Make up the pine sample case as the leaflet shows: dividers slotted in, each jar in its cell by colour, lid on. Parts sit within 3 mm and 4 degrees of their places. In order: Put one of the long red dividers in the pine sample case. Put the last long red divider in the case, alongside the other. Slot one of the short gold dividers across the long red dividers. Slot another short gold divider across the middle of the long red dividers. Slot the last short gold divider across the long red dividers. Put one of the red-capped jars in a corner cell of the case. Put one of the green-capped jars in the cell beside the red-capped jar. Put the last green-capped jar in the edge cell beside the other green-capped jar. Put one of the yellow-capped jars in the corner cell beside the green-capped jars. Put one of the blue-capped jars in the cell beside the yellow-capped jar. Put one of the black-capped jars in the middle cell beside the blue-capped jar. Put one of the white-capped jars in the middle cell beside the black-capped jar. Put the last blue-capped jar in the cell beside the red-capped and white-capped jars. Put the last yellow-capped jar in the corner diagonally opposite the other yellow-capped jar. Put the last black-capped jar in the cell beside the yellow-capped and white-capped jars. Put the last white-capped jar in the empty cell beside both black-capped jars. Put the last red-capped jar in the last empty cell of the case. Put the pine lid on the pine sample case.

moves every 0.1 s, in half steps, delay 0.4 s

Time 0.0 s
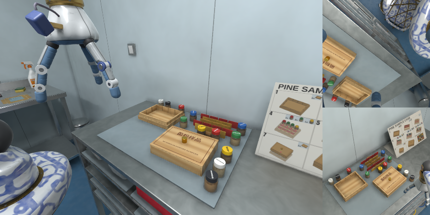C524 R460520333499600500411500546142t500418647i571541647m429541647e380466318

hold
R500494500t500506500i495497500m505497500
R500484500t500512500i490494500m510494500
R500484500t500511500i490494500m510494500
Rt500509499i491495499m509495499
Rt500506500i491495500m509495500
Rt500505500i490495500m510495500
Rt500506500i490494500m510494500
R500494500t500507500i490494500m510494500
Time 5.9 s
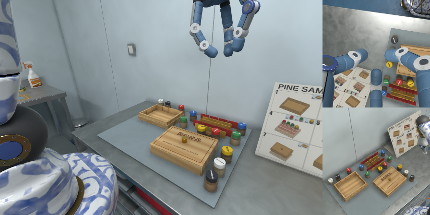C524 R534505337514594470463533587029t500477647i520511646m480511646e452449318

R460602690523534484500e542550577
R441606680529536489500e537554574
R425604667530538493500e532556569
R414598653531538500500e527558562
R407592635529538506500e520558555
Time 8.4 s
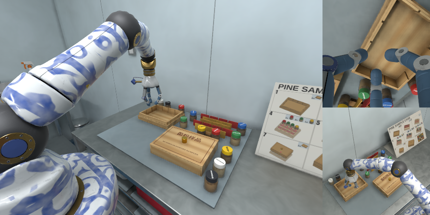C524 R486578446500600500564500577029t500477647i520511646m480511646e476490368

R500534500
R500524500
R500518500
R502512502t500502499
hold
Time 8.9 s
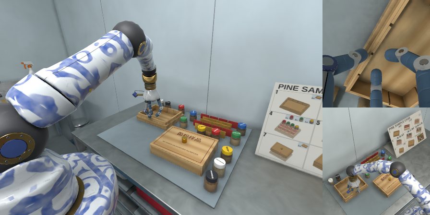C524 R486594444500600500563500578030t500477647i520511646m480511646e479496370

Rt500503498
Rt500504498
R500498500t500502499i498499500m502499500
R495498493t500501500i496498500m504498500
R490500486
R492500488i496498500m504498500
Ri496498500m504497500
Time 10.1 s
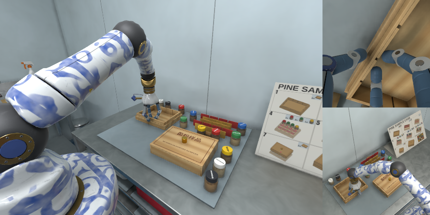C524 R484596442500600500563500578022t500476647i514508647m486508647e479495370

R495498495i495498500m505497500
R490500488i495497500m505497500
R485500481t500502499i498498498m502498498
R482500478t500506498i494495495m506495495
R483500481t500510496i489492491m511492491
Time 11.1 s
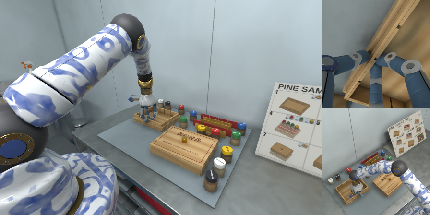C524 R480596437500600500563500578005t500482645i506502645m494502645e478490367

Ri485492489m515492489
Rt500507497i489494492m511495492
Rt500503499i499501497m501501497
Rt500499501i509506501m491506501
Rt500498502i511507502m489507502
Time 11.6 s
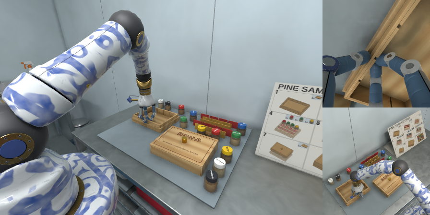C524 R479596436500600500563500577003t500483645i506502645m495502645e478490367

R500500500t500498502
hold
R498498498
R497496495
R497484495
R498470498
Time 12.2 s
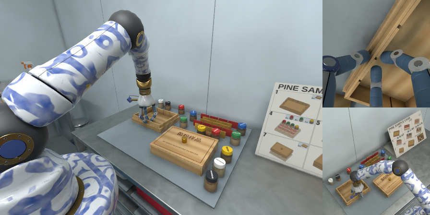C524 R479596436500600500563500577021t500480647i516509647m484509647e478490367

R515454495
R539442489500500498500
R567450482
R587470480502502498500e537498468
R600488478
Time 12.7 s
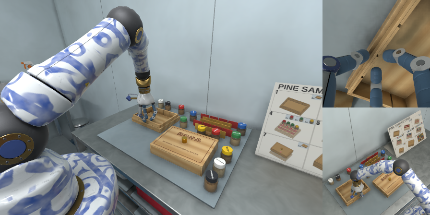C524 R479592436500600500563500578023t500480647i517510647m483510647e478486364

R604496477
R602500477500500498500
R602500477503500496500
R603500475
R603498475502502498500
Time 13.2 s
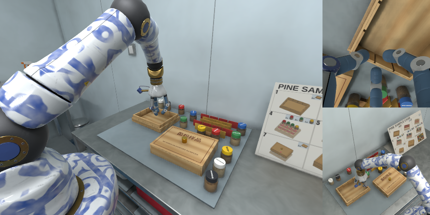C524 R501583431501600501564498577023t500480647i517510647m483510647e486486356

R602500477
R602500477503500496500
R602498477
R602498477503502496500
R596510479
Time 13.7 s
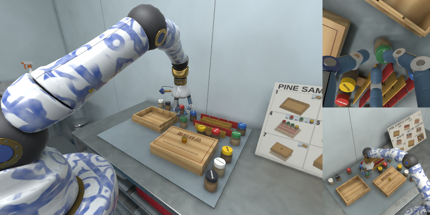C524 R529583424502600503564496577023t500480647i517510647m483510647e495493353

R587526482
R559534487
R529536495
R508524500501500496500
R502510500
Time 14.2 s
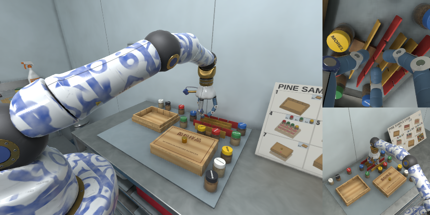C524 R556584418503600505564494576023t500480647i517510647m483510647e502511355

hold
hold
R499512504502498500500t500503500i499499500m501499500
R499526506502496500500t500503499i498499499m502499499
R499530504t500507497i492495496m508496496
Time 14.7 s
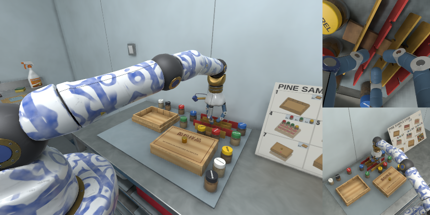C524 R562590417505600505564493576023t500480647i517510647m483510647e503516356

R500526502t500502499i499499499m501499499
R500524500t500505498i494497498m506497498
R500518500t500508496i491495495m509495495
R500510500t500511495i487493493m513493493
Rt500496502i504502502m496502502
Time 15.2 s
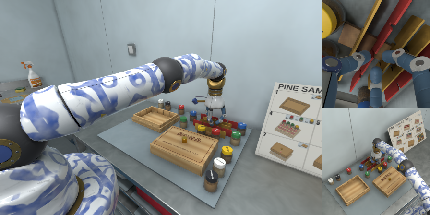C524 R562595418504600506563493577013t500485645i513507645m487507645e503520356

Rt500499501i501500501m499500501
Rt500503498i496497498m503497498
Rt500506497i493495496m507496496
Rt500505498i495497498m505497498
Rt500508496i491494495m509494495
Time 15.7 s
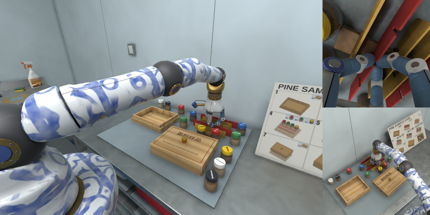C524 R561599418505600506563493577006t500488645i508506643m492506643e503521356

Rt500514493i485491490m515491490
R500490500i485491489m515491489
R500472500t500514492i484491489m515491489
R500456500t500514492
R498444498m515490489
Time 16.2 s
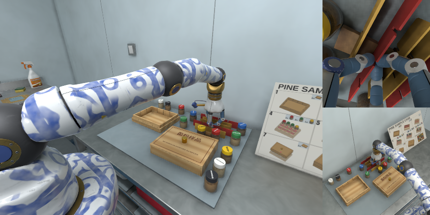C524 R561599418505600506563493577001t500489644i506504643m494504643e503521356

R491440502
R480436508t500514492i485490489
R457448524e492458500
R431470540498500502500
R413488551
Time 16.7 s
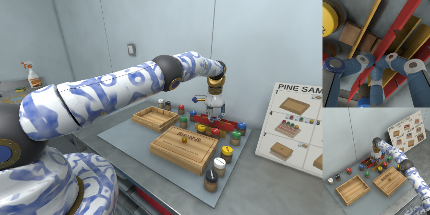C524 R561589418505600506563492577000t500490644i505504643m494504642e502514356

R406496553497502504500
R407498551497502504500
R409500552
R406500553497500504500
R406498553
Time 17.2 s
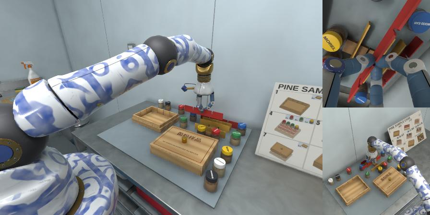C524 R545580428504600505563494577000t500490644i505504643m494504642e496503358

R408500554
R407500551499500504500
R409500552497502504500e460520537
R411500552
R422506544500500502500
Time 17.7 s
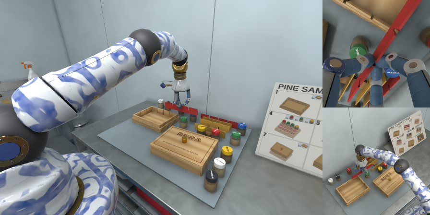C524 R520579442502600502564497577000t500490644i505504643m494504642e486501367

R445520530500500502500
R470528517
R490530508500500502500
R498522502
hold
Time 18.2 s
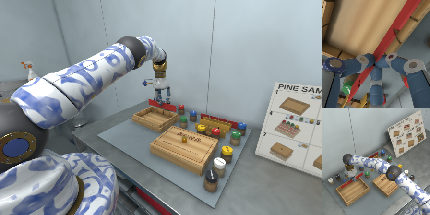C524 R496580455501600501565499576000t500490644i505504643m494504642e475506377

hold
hold
hold
hold
hold
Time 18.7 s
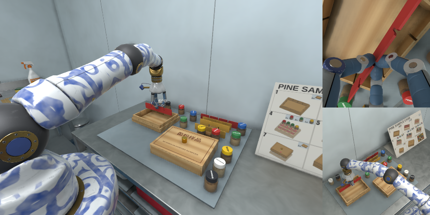C524 R494586456500600500565500576000t500490644i505504643m494504642e474509378

R502498498
hold
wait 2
R500504500500500502500
R500508500499500504500
R500510500
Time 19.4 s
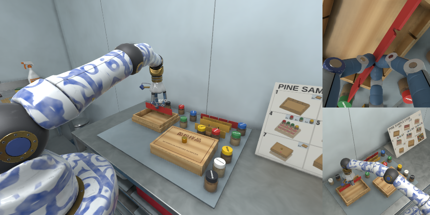C524 R494586456500600500565500576000t500490644i505504643m494504642e475509378

R500512500
R500512500
R500508500
R500506500
R500508500
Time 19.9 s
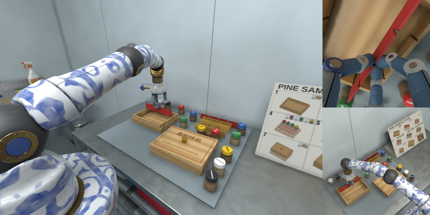C524 R494588456498600500565502576000t500490644i505504643m494504642e475511378

hold
hold
hold
R500510500
R500522500
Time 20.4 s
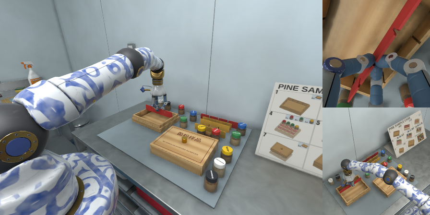C524 R494590456498600500565502576000t500490644i505504643m494504642e475512379

R500526500
R500524500
R500518500
R500512500
R500508498
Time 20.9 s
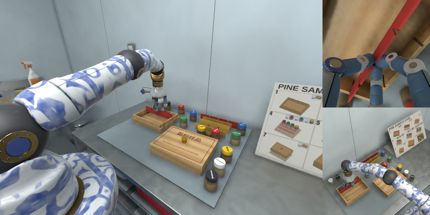C524 R494594456498600500565502576000t500490644i505504643m494504642e475514379

hold
hold
hold
Rt500507496i492495495m508495495
Rt500501500i499500500m501500500
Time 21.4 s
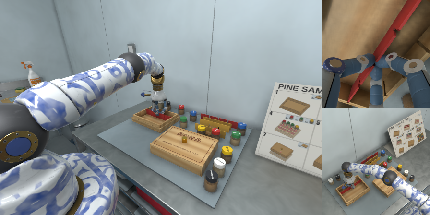C524 R494597456498600500565502576000t500490644i505504643m494504642e475516379

Rt500499500i501500500m499500500
Rt500499500i501501500m499501500
Rt500498499i502501499m498501499
Rt500498499
hold
Ri501500500m499500500
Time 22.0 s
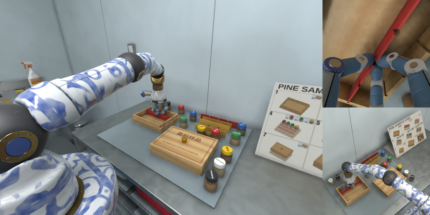C524 R494597456498600500565501576004t500488645i507505643m493505643e475516379

R500488500i502500501m499500501
R500472500t500498501i504502502m496502502
R513452498502498498500i505502502m496502502
R536438495507498493500t500497502i505503502m495503502
R561442489512500490500t500497502i504502502m496502502
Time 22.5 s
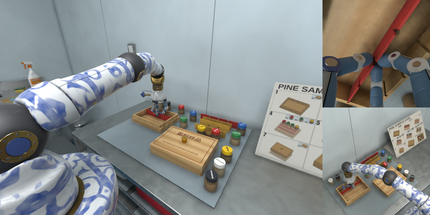C524 R494597456498600500565501576007t500486644i509506643m491506643e475515379

R586460486512500488500i503502502m496502502
R600480486515500487500
R606494488515500487500t500499500
R606496488515500487500i501500500e539508477
R606498488515500487500e541516475
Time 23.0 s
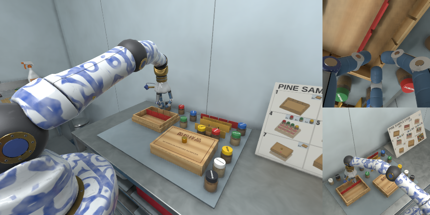C524 R507583455505600507564491576019t500482646i515509646m485509646e480505374

R606500488515500487500e535518478
R608500488515500487500e530526483
R602506489515500487500
R594520489512500488500
R571530491510500490500
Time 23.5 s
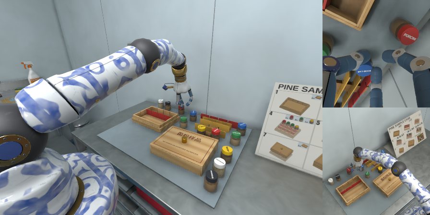C524 R536582452516596521562474574021t500481646i516509646m484510646e490508367

R537536497508500491500
R512528500505500495500
R504512501
hold
hold
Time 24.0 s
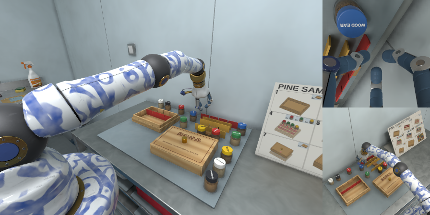C524 R557588450525592530558461571022t500481646i516509646m484510646e495517364

hold
R500514500
R502528500
R502532500
R502530500
R500526500
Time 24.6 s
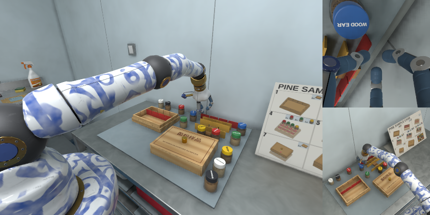C524 R558590450526591531558459571022t500481646i516509646m484510646e496518364

R500520498
R505510495
R512502492
R512500490
R512500490
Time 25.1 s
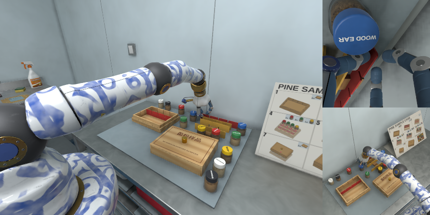C524 R558598450526591531558460571022t500481646i516509646m484510646e496523365

R512500490
R510500492
hold
hold
hold
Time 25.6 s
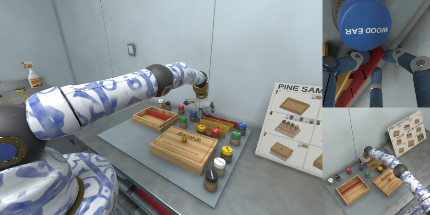C524 R561599447526591531558459571022t500481646i516509646m484510646e497524364

Rt500504500i496498500m504498500
hold
Rt500504500i496498500m504498500
R500500498t500504500i496498500m504497500
Rt500501500i496498500m504497500
Rt500499500i496498500m504497500
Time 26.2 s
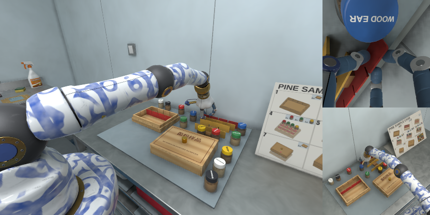C524 R562599447526591531558460571018t500483646i515508647m485509646e497524364

Ri496497500m504498500
Ri496497500m504498500
Ri495497500m505497500
Rt500503499i496498498m503498498
Rt500509496i490494493m510494493
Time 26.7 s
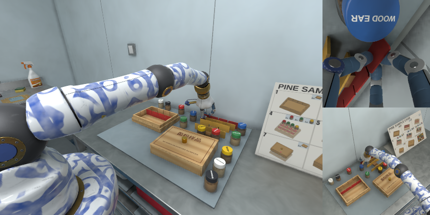C524 R562599446526591531558459571008t500485647i509506647m491505647e497524363

Rt500514493i484491488m516491488
R500492500t500514493i483491488m517491488
R500478500
R500466500
R500462500
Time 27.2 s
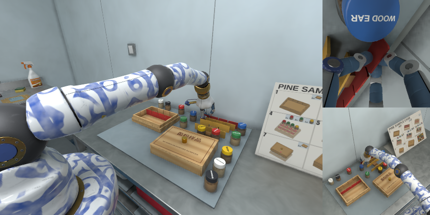C524 R562599446526591531558460571002t500487646i506503646m494503646e497524363

R500460500
R500460500
R496458499
R485456501498498502500
R465458503495500503500
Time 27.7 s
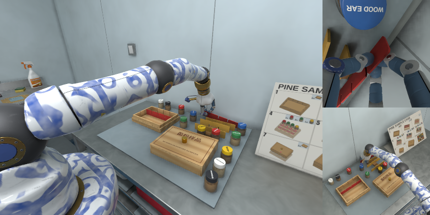C524 R562592446526591531558459571000t500488645i505502646m494502645e497519363

R431468509493500507500
R408480513493500507500
R397490515490500508500e475452501
R395498515490500508500e474464507
R395500515490500508500e471470513
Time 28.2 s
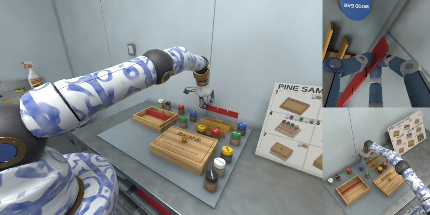C524 R557581447524592529559462572000t500488645i505502646m494502645e495509362

R395500515490500508500
R395500515490500508500
R395500515490500510500
R395500515490500510500
R395500515490500508500
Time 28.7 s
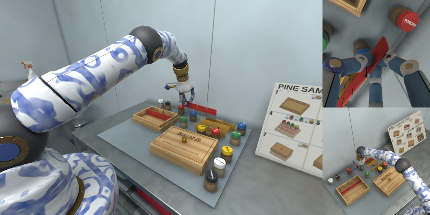C524 R529579451518596522561472574000t500488645i505502646m494502645e487497364

R395498515490502508500
R395500515490502508500
R395500515490500508500
R404500514492500509500
R416500513493500507500
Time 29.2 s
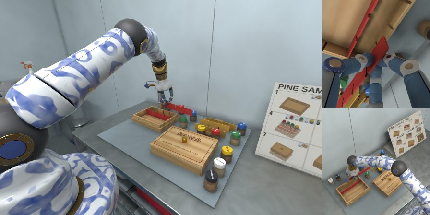C524 R500579455511599513563483576000t500488645i505502646m494502645e476494370

R442508507495500505500
R473520503
R494520501500500502500e505512505
Re508508501
hold
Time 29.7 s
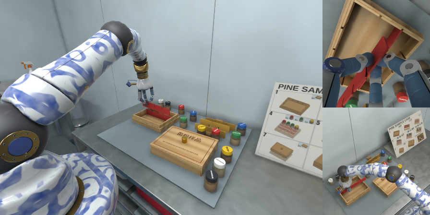C524 R474580458505600505564493576000t500488645i505502646m494502645e467495376

hold
R500508500501498496500t500514492i481490486m519490486
R502518502501498494500t500517491i479488484m522489484
R502520502499498494500i478488483m522488483
R502518500499498494500
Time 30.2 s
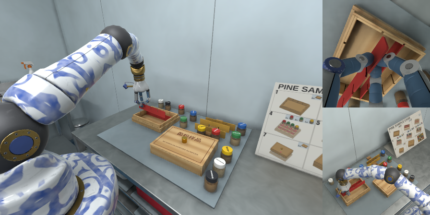C524 R472583458504600505564494576000t500488645i505502646m494502645e467497377

R500512500t500517490
hold
hold
hold
R502502500498500502500
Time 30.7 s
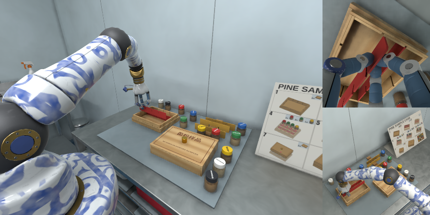C524 R473587458508600505563491578000t500488646i505502645m495502645e466498378

R502506500495500503500
R500508500
R500506500
R500506500
R500506500
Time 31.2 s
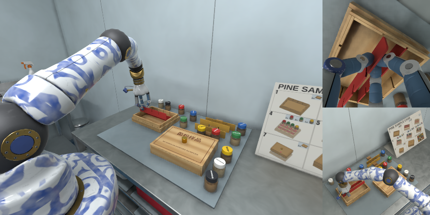C524 R473588459507600503563493578000t500488645i505502645m495502645e466500379

R500508500
R500508500
hold
hold
hold
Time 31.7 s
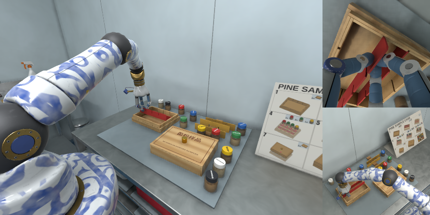C524 R473590459507600503563494578000t500488645i505502645m495502645e466501379

R500510500
R502520500
R502522500
R500522500
R500518500
R500512500
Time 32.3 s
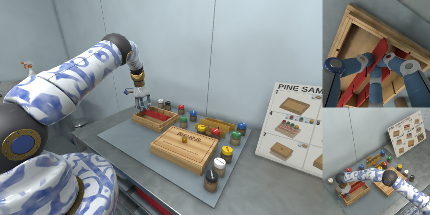C524 R473593459507600503563493578000t500488645i505502645m495502645e466503380

hold
R500502500
hold
hold
R502498498t500513493i483491488m517491488
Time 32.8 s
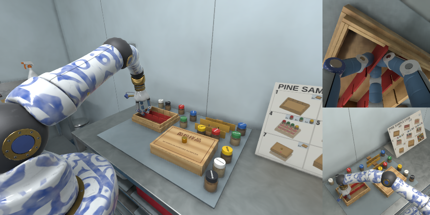C524 R473597459507600503563493578000t500488646i505502645m495502645e466505381

Rt500504498i494497497m506497497
R505500497t500499500i501500500m499500500
R507500495t500499500i501501500m499501500
R508500491t500499499i501501499m498501499
R507496493t500499499i501501499
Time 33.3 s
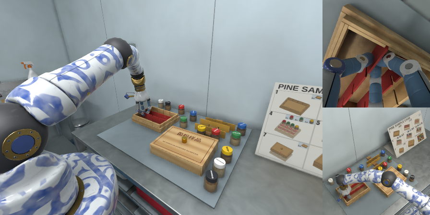C524 R473597458507600503563493578000t500488646i505502646m494502646e466505380

R505482497t500496500i505503500m495503500
R503464496t500494501i507504501m494504501
R512448490498500502500t500496501i506504501m494504501
R528440483t500499501m496503501
R555450468t500502500
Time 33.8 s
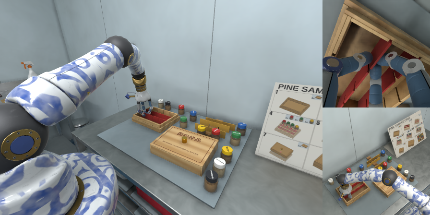C524 R475596457507600503563493578007t500484646i508504645m491504645e467503379

R578466456500500502500i501501500e548472460
R589484450e555482459
R593496449498500502500
R593500449498500502500
R591500448
